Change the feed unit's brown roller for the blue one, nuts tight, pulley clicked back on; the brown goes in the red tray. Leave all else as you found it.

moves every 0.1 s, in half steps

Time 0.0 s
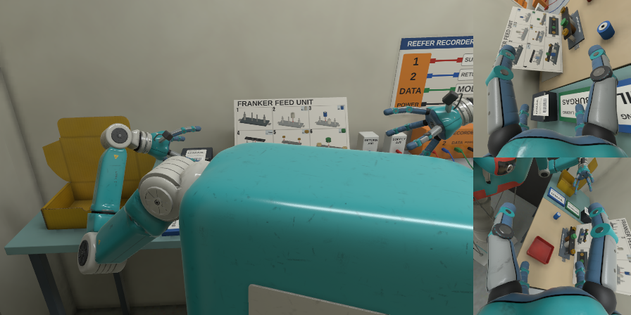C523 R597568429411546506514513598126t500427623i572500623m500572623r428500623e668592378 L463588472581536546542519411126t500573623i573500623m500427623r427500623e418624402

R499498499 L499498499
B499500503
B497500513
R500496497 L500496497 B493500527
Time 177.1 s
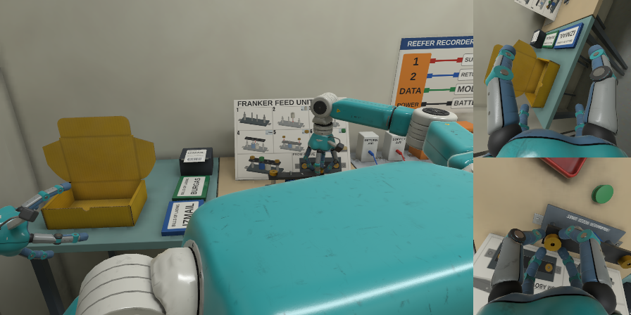C523 R566614485500600500407500536033t500477623i523500623m500523623r477500623e619564436 L410588382538536585586519453126t500573623i573500623m500427623r427500623e415624299

R501496499500400500500m500501500r499500500
R499496499500390500500
R499498499500390500500
R500498497500390500500
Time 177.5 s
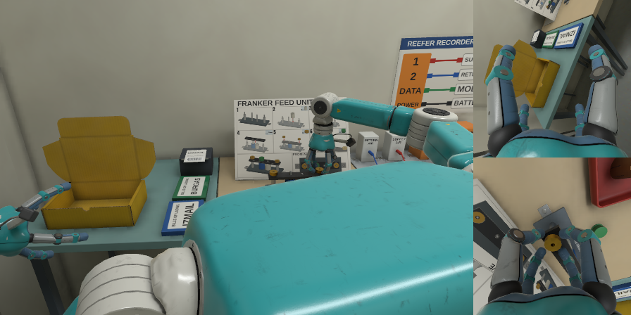C523 R566614485500600499408500460034t500476623i524500623m500524623r476500623e619564436 L410588382538536585586519453126t500573623i573500623m500427623r427500623e415624299

R501496499501388499500
R501496499501388499500
R500498500500388500500
R500498500500388500500
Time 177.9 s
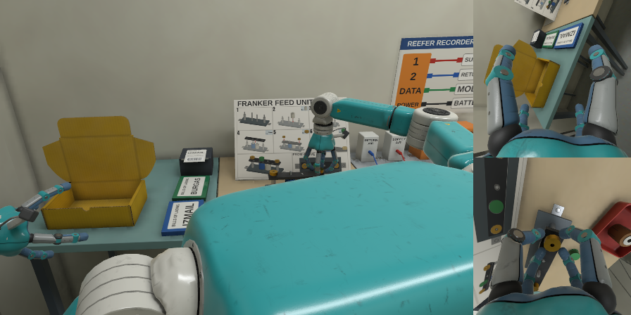C523 R566614485500600500468500405034t500476623i524500623m500524623r476500623e619564436 L410588382538536585586519453126t500573623i573500623m500427623r427500623e415624299

R500498497500388500500
R500496497500388500500
R501496499500390500500
R500496500501390499500
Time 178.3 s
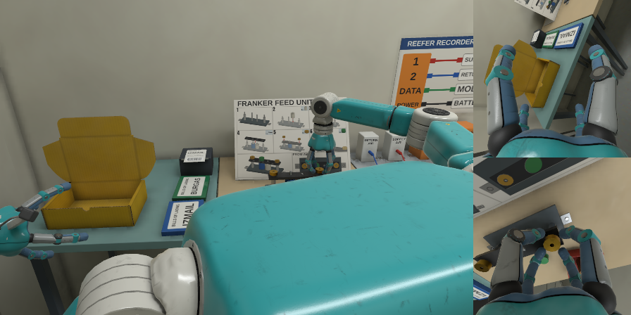C523 R566614485500600499549499413034t500476623i524500623m500524623r476500623e619564436 L410588382538536585586519453126t500573623i573500623m500427623r427500623e415624299

R501498499501388499500
R500498497500388500500
R501498499500388500500
R500496500500388500500
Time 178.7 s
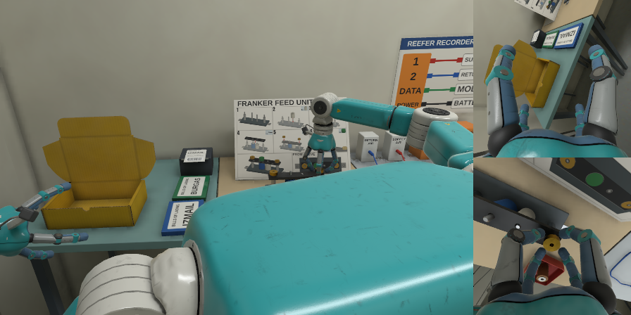C523 R566614485500600500598500478034t500476623i524500623m500524623r476500623e619564436 L410588382538536585586519453126t500573623i573500623m500427623r427500623e415624299

R501496499500388500500
R500496497500390500500
R501498499500390500500
R500498500500388500500
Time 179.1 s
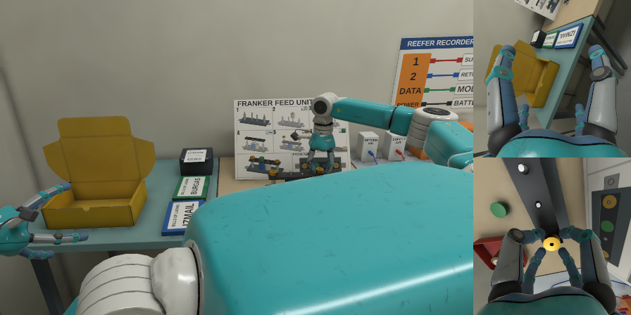C523 R566614485500600499582500557034t500476623i524500623m500524623r476500623e619564436 L410588382538536585586519453126t500573623i573500623m500427623r427500623e415624299

R499498499501388499500
R500496497501388499500
R501496499500388500500
R501498499499388499500
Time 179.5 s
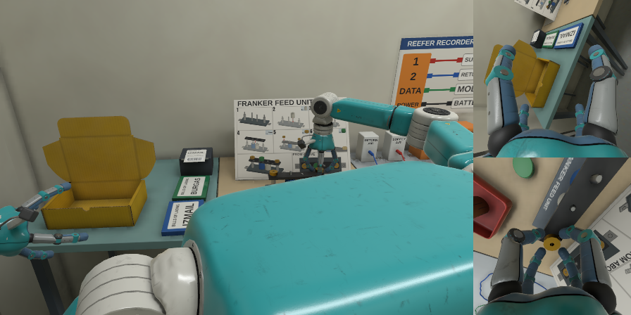C523 R566614485500600500512500599034t500476623i524500623m500524623r476500623e619564436 L410588382538536585586519453126t500573623i573500623m500427623r427500623e415624299

R501498499499390499500t500505500i496500500m500493500r505500500
R500496500500390500500m500491500
R500496500500414500500i496500500m500496500
Rt500505500i496500500m500495500r505500500
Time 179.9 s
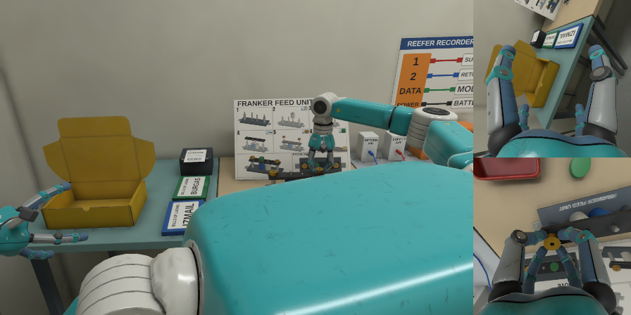C523 R566614485500600499440501580024t500480623i520500623m500518623r480500623e619564436 L410588382538536585586519453126t500573623i573500623m500427623r427500623e415624299

R500498497500518500500t500505500i496500500m500500501r505500500
R500498497500570500500t500499500i498500500m500500501
R501498499501600501500t500504498i495500498m500493497r505500498
R500498500501608501500t500507496i490500495m500487493r510500494
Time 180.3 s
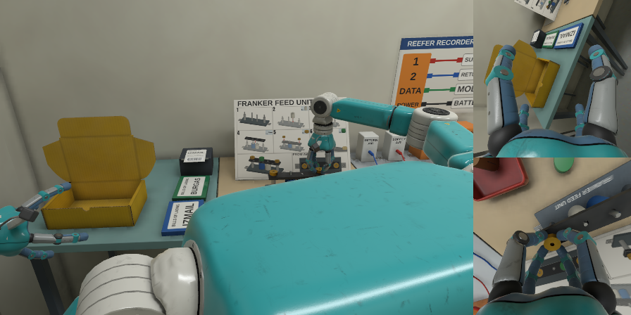C523 R566614485500600500477501597023t500481623i519500623m500518624r483500624e619564436 L410588382538536585586519453126t500573623i573500623m500427623r427500623e415624299

R501498499500610500500t500508496i489500495m500487493
R500496497500612500500m500489494
R499496499500612500500
R500496500501610501500
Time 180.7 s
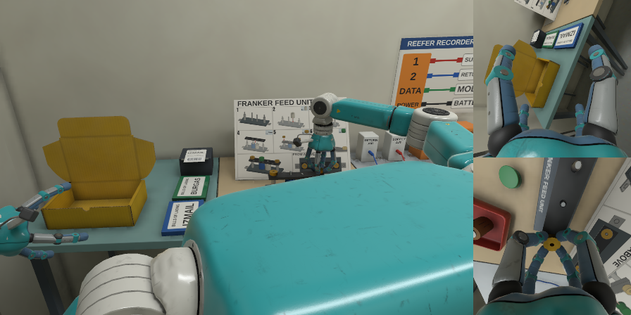C523 R566615485501600499556500583020t500482623i517500622m500516623r483500622e619564436 L410588382538536585586519453126t500573623i573500623m500427623r427500623e415624299

R500496500501610501500i491500496
R500496500500610500500
R500496500500610500500t500509496i489500494m500487493r512500494
R500496500501612501500t500510495i487500493m500485492r514500493
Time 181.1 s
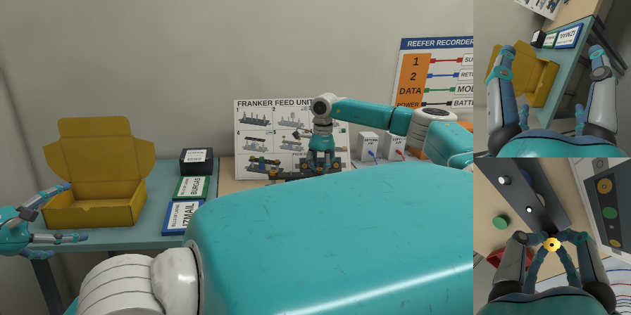C523 R566615485501600499599500515020t500483622i517500622m500516622r483500622e619564436 L410588382538536585586519453126t500573623i573500623m500427623r427500623e415624299

R500496500501612501500i486500493
R500496500500610500500i487500494
R500496500500610500500
R500496500501612501500m500484492
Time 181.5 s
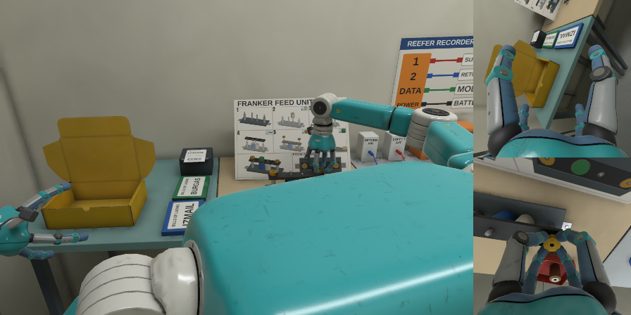C523 R566615485500600499578499437020t500483622i517500622m500516622r483500622e619564436 L410588382538536585586519453126t500573623i573500623m500427623r427500623e415624299

R500496500501612501500
R500494500500610500500
R500496500500610500500
R501496501500610500500
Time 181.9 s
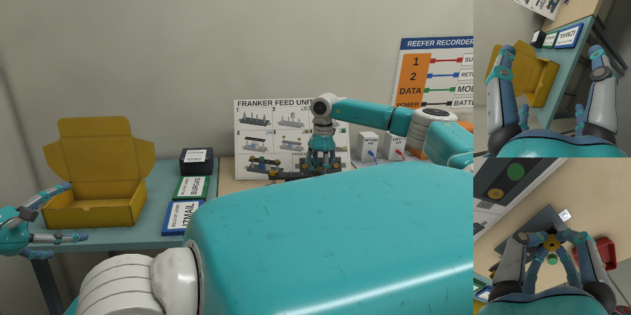C523 R566615485500600499507499400020t500483622i517500622m500516622r484500622e619564436 L410588382538536585586519453126t500573623i573500623m500427623r427500623e415624299

R501496501500612500500
R501496501500612500500
R503496500501610501500
R503496500501610501500
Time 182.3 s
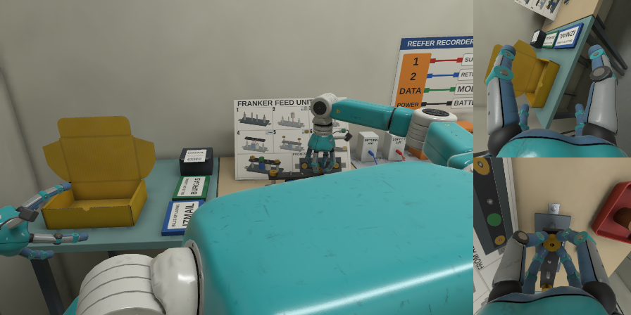C523 R566615485500600499431499428020t500483622i517500622m500516622r484500622e619565436 L410588382538536585586519453126t500573623i573500623m500427623r427500623e415624299

R503496500500612500500
R501496499500612500500
R501496499500610500500
R501496499500610500500t500508497i489501495m500487494r511501495
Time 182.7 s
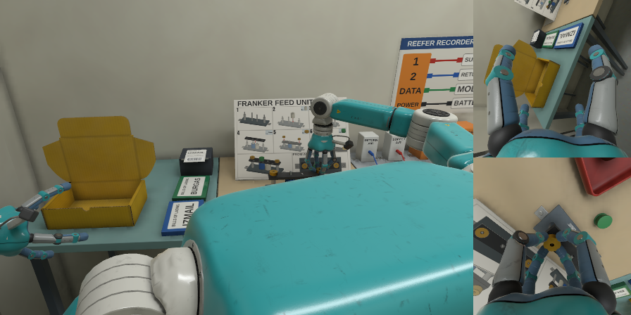C523 R566615485500600500400500502020t500483622i517500622m500516622r484500622e619565436 L410588382538536585586519453126t500573623i573500623m500427623r427500623e415624299

R501496499500588500500t500504499i494500498m500493497r506500498
R501496499500546500500t500500499i499500500m500499500r501500500
R501496499500514500500t500499500i501500500m500501500r499500500
Rt500497500i503500500m500502500r497500500
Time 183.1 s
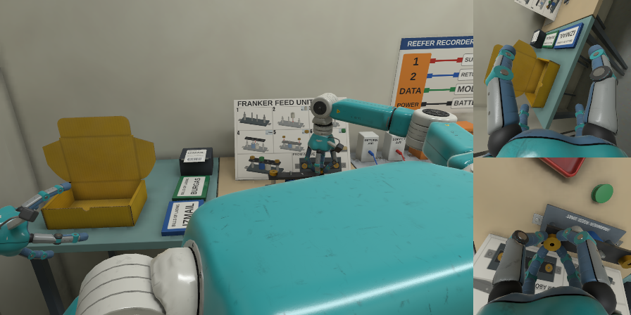C523 R566615485500600500409501542023t500481623i519500623m500518623r482500623e619565436 L410588382538536585586519453126t500573623i573500623m500427623r427500623e415624299

R501496499500500500500t500496499i504500499m500503499r496500499
Rt500497499m500503499
Rt500498500i502500500
R501498499500476500500i502500501m500503501r498500501
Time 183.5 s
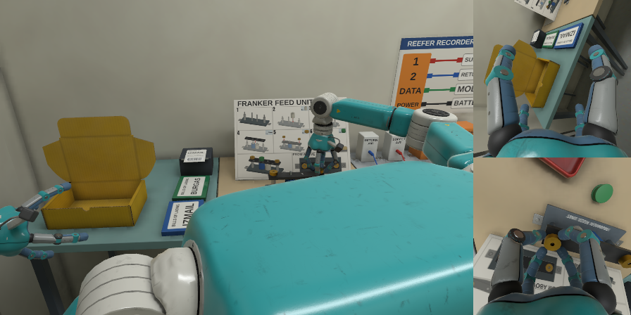C523 R566614485500600499409501542029t500478622i522500622m500521622r479500622e619565436 L410588382538536585586519453126t500573623i573500623m500427623r427500623e415624299

R501498499500430500500t500499501m500503501r498500501
R500498497500400500500t500499501r498500501
R499498499500390500500i501500500m500502500r498500500
R500498500500388500500t500499500
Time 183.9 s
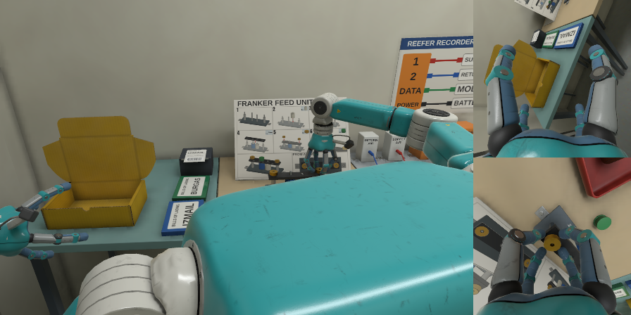C523 R566615485500600499401500489033t500477623i523500623m500523623r477500623e619565436 L410588382538536585586519453126t500573623i573500623m500427623r427500623e415624299

R500496500500388500500r499500500
R501496499501388499500
R500498497501388499500
R500498497500390500500
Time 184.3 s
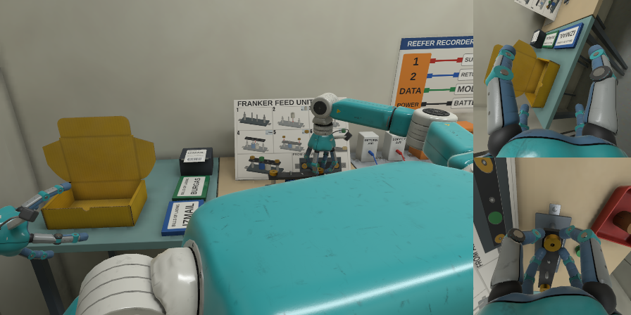C523 R566615485500600500450500413034t500476623i524500623m500524623r476500623e619564436 L410588382538536585586519453126t500573623i573500623m500427623r427500623e415624299

R501496499500390500500
R501496499500388500500
R500498500500388500500
R500498500500388500500
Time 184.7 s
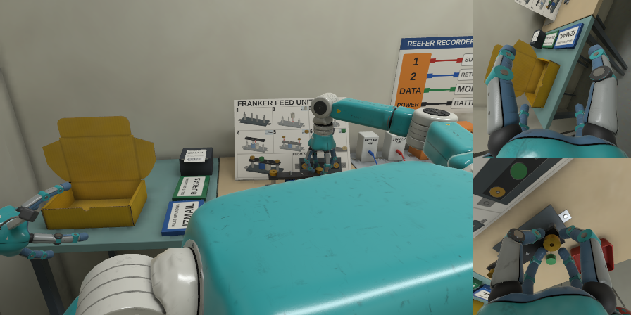C523 R566615485500600499531499405034t500476623i524500623m500524623r476500623e619564436 L410588382538536585586519453126t500573623i573500623m500427623r427500623e415624299

R501496499500388500500
R500496497501388499500
R500498497501390499500
R500498500500390500500
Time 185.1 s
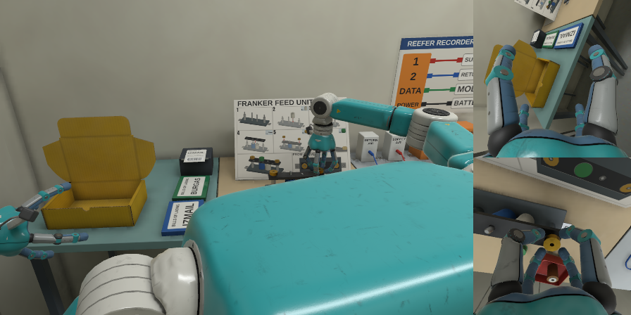C523 R566615485500600500591499459034t500476623i524500623m500524623r476500623e619564436 L410588382538536585586519453126t500573623i573500623m500427623r427500623e415624299

R501496499500388500500
R501496499500388500500
R501496499500388500500
R499498499500388500500
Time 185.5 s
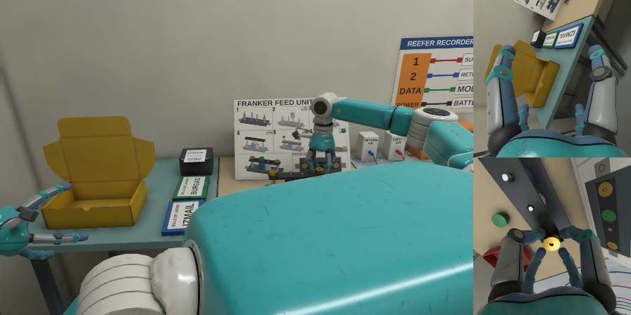C523 R566614485500600500592500540034t500476623i524500623m500524623r476500623e619564436 L410588382538536585586519453126t500573623i573500623m500427623r427500623e415624299

R499498499500390500500
R501498499500390500500
R501498499501388499500
R501498499501388499500
